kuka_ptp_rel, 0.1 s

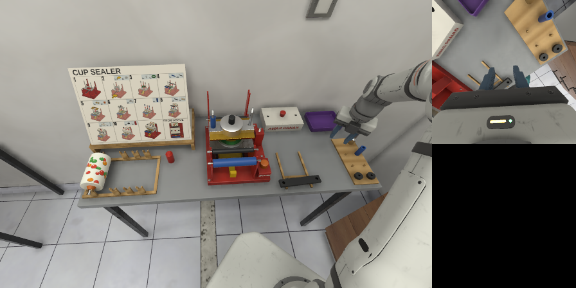R joints -9 35 95 2 47 3, 628 94 155, 3 4 -100, 7 -100 -3, 40. Torso joints 463. Base. Head 36 53. Camera -17 194 736, 48 35 -80, 59 -81 0

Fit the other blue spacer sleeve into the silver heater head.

PTP_REL {A1 1.60, A2 2.40, A3 -3.03, A4 -0.38, A5 0.91, A6 0.02}
